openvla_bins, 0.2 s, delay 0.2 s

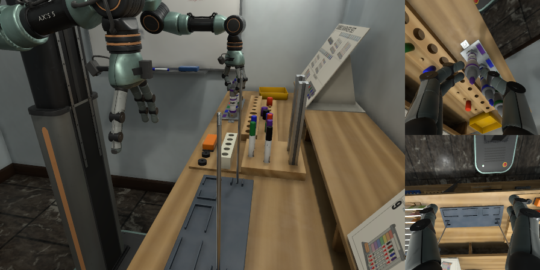R -133 -13 533, 2 91 41, 22 -40 89, 126, tips 0 -75 146, 12 74 147, -12 74 147. L 124 -189 1081, 1 91 40, -62 -31 72, 30, tips 0 24 146, 12 -23 147, -12 -23 147. Base. Camera 1201, -2 -91 -41

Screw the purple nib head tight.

128 128 128 128 128 128 255 128 128 128 128 128 128 128 128 128 128 128 128 127 48 93 60 128 128 128 128 128 128 128 128 128 128 128 128
